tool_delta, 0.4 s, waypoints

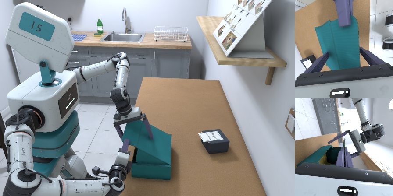R -93 685 861, 10 0 100, 28 -96 -3, 2. L -43 739 957, 34 94 -3, -94 34 9, 128. Base. Camera 1673, 0 47 88, 100 0 0

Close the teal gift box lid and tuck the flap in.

R497485500500499466501 L500500500 B500500500
